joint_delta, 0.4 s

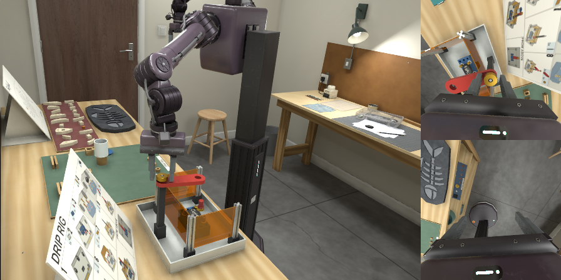R joints 134 30 -128 97 -73 35 149, 504 -182 393, 0 0 -100, 0 -100 0, 110. L joints 80 132 -124 40 -65 36 -47, -226 731 210, 1 1 -100, 78 62 1, 40. Torso joints 892. Base. Camera -758 1318 655, 51 -77 -39, -81 -58 8

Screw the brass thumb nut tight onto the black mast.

R497501500501501497501500 L557492546435425431914500 T502 B500500500
